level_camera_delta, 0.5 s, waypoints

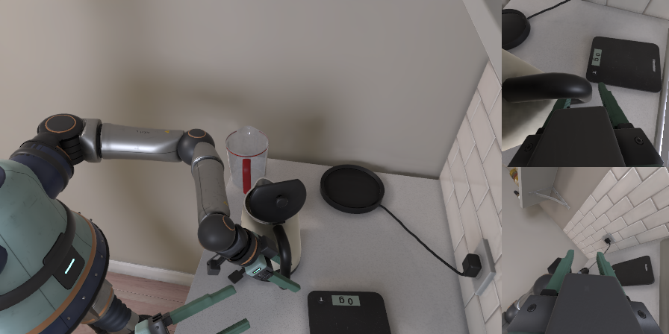R -34 561 297, 89 -8 45, 37 71 -60, 44. L 72 751 475, 62 78 11, 22 -4 -98, 50. Camera 849, -1 68 74, 100 2 0

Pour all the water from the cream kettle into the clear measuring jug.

R500500500 L500500500500500500450
